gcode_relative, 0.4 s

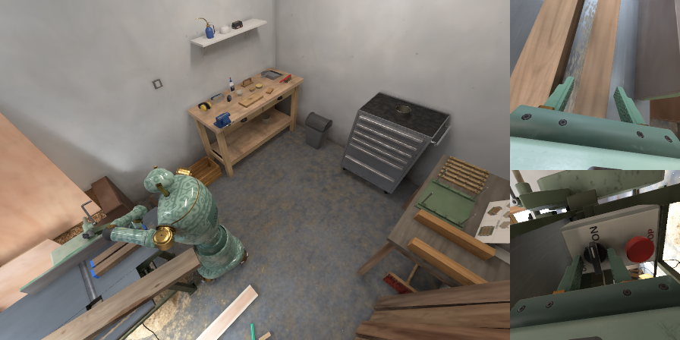R 427 -78 630, 72 69 0, 0 0 -100, 42. L 513 72 844, 49 48 -73, 69 -72 -1, 68. Base. Camera -526 711 2236, 7 -65 -75, -100 -1 -8

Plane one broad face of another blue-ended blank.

T2 G91 G1 X-32.6 Y32.0 Z27.6 A1.4 B-1.5 C-0.2 S67.5
